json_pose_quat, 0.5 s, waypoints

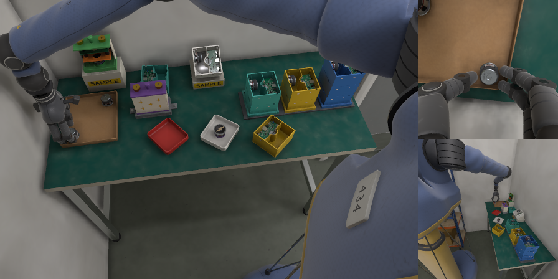R 925 -336 43, 0 -1 -100, -44 90 -1, 40, tips 0 -32 176, 15 30 178, -15 30 178. Base. Camera 286 126 980, 15 -50 -85, -96 -27 -1
{"arm": {"position": [0.925, -0.336, 0.043], "rotation": [0.001, -0.224, 0.975, -0.003], "gripper": 0.040, "thumb": [0.000, -0.032, 0.176], "index": [0.015, 0.030, 0.178], "middle": [-0.015, 0.030, 0.178]}, "base": [0.000, 0.000, 0.000]}

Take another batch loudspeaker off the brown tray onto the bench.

{"arm": {"position": [0.925, -0.336, 0.037], "rotation": [0.001, -0.225, 0.974, -0.002], "gripper": 0.038, "thumb": [0.000, -0.030, 0.176], "index": [0.015, 0.028, 0.178], "middle": [-0.015, 0.028, 0.178]}}
